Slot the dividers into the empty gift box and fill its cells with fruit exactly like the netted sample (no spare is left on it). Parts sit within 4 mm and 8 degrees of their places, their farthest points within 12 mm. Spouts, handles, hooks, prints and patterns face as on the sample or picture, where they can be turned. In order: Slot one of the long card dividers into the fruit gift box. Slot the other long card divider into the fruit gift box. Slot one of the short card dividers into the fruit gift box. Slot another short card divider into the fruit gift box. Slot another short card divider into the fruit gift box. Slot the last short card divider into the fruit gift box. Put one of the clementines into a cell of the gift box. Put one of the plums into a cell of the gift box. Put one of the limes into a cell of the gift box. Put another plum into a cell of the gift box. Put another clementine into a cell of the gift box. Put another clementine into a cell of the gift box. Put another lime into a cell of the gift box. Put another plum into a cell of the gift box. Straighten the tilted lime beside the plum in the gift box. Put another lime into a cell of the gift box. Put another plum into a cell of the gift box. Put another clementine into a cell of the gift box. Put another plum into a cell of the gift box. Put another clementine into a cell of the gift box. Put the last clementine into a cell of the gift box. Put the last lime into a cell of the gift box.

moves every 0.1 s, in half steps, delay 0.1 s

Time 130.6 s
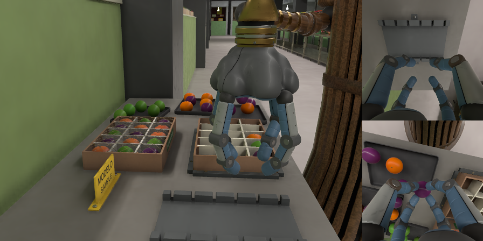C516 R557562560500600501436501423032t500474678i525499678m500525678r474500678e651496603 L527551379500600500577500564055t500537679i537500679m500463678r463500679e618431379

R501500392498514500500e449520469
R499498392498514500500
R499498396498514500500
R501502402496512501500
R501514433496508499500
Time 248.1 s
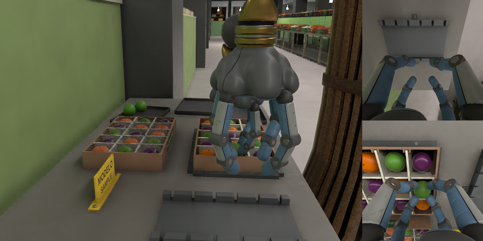C516 R533574454500600500424500436036t500472679i527500679m500527678r471500678e568487551 L527551379500600500577500564055t500537679i537500679m500463678r463500679e619430378

Rt500498500i504500500m500503500r498500500
Rt500498500m500504500
Rt500498500
Ri502500500m500502500r499500500
Rm500501501r499500501
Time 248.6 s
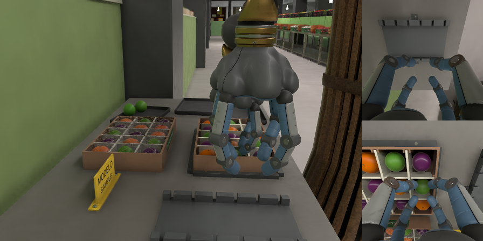C516 R533574454500600500423500436043t500469678i531500679m500531678r469500678e568487551 L527551379500600500577500564055t500537679i537500679m500463678r463500679e619430378

hold
hold
hold
hold
hold
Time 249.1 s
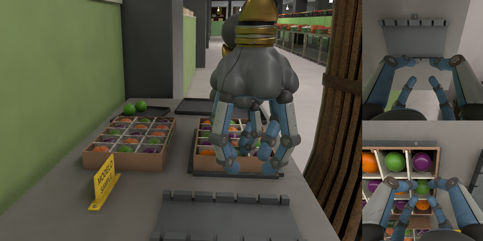C516 R533574454500600500423500436044t500468678i532500678m500532679r468500679e568487551 L527551379500600500577500564055t500537679i537500679m500463678r463500679e619430378

hold
hold
R501482504
R501466504500502500500t500502501i498500501m500498500r502500500
R502454511500504500500t500502499i497500499m500496498r505500498
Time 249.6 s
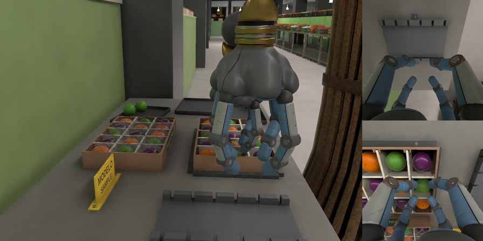C516 R533571454500600500423500436044t500468678i532500679m500532679r468500679e568487552 L527551378500600500577500564055t500537679i537500679m500463678r463500679e619430378

R502454519500508500500t500501500i499500500m500498500r503500500
R503470525500510500500t500501499i498500499m500498499r502500499
R503488527500510500500t500504499i494500498m500495498r505500498
R505500527500512500500t500504500i496500500m500497500r503500500
R505504527500512500500t500503501i497500501m500497501r503500501
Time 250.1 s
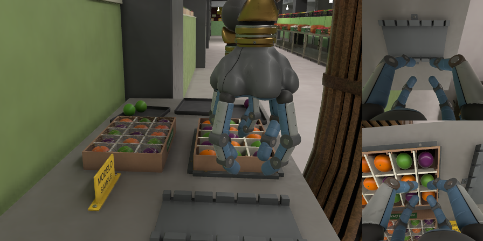C516 R533564459500600500418500442035t500472678i527500677m500527677r474500677e570490557 L527551379500600500577500564055t500537679i537500679m500463678r463500679e619430378

R503506527502512500500t500502501i498500501r502500501
R503506527502512500500t500504501i496500501m500497501r504500501
R503506527500512500500t500505500i495500500m500495500r505500500
R503506527500510500500t500505500i495500500r505500500
R505506527500510500500t500505500i495500500m500495500r505500500
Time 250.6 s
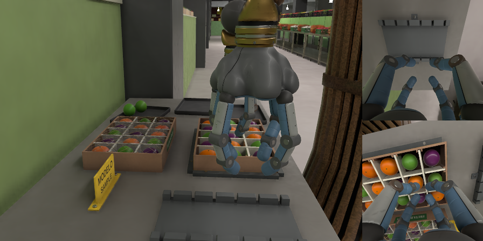C516 R534566465500600500412500452026t500478679i522500679m500523679r478500679e574493562 L527551378500600500577500564055t500537679i537500679m500463678r463500679e619430378

R503508527500512500500t500505500i495500500m500495500r505500500
R504518523500510500500t500504500i495500500m500495500
R502526519500506500500t500503499i496500498m500496498r505500498
R502530511500504500500t500506497i491500495m500492495r509500495
R503528505500500500500t500501500i499500500m500499500r500499500
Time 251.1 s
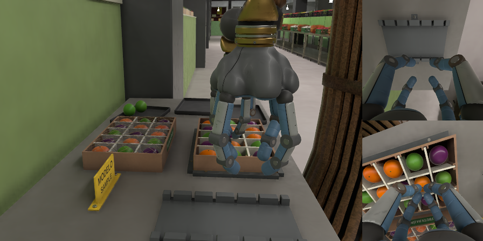C516 R534571471500600500409500459013t500484679i515500678m500516678r485500678e577496566 L527551379500600500577500564055t500537679i537500679m500463678r463500679e619430378

R502520502500492500500t500499501
R502510502500484500500r496500502
R504502503500474500500
R505502503500466500500i501500501
R506500501500464500500
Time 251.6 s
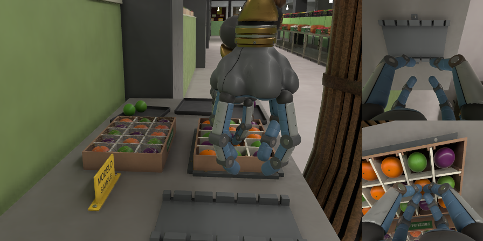C516 R534575471500600500416501446012t500484679i515500679m500516679r485500678e577496566 L527551379500600500577500564055t500537679i537500679m500463678r463500679e619430378

R506500501500464500500i501500500r499500501
R506500501500462500500
R505500503498464500500
R504494503498470500500r500501501
R504488503500478500500m500499500
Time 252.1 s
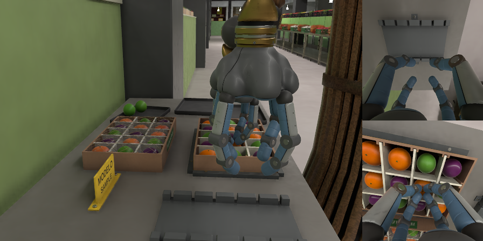C516 R535575471500600500438500422013t500484679i516500679m500516679r484500679e576496567 L527551379500600500577500564055t500537679i537500679m500463678r463500679e619430378

R502482502
R502482502r501500499
R500488502500500500500
hold
hold
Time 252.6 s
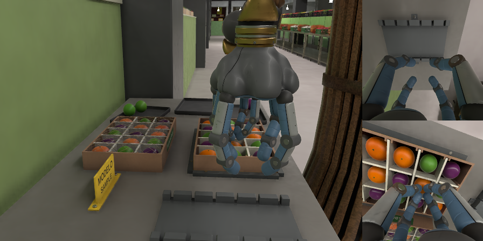C516 R535571470500600500444500417012t500484679i516500679m500515679r485501679e576496567 L527551379500600500577500564055t500537679i537500679m500463678r463500679e619430378

hold
R502484502
R502470500500502500500
R500468490500512500500
R496472477500524500500
R494484468500532500500
